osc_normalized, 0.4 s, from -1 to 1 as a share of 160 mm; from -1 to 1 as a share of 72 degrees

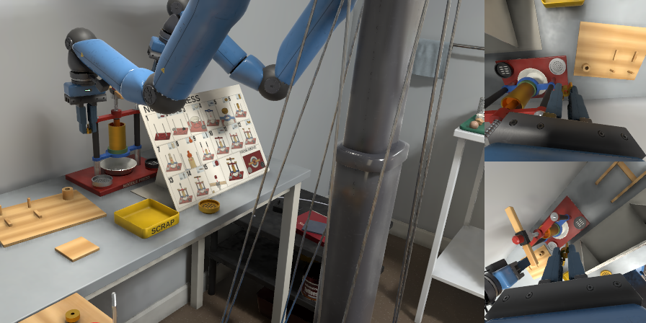R 538 6 296, 29 13 -95, -50 -82 -27, 16. L 591 205 192, 0 0 -100, 26 97 -1, 16. Base. Camera -467 909 595, 56 -74 -37, -78 -62 6

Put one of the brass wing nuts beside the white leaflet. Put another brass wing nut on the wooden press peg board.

[-0.551, -0.087, -0.029, 0.034, -0.034, 0.010, 1.00, -0.196, 0.235, -0.522, 0.005, -0.003, 0.237, 1.00, 0.000, 0.000, 0.000]
